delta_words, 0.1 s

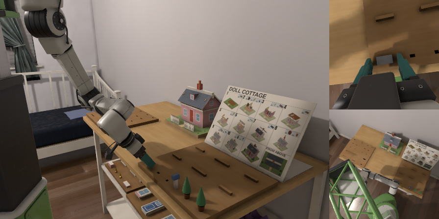R -87 474 884, 49 82 30, 53 0 -85, 64. Base. Camera 1314, -1 29 96, 100 3 0

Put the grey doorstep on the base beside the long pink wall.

R down 2 tipaway 0 close 8
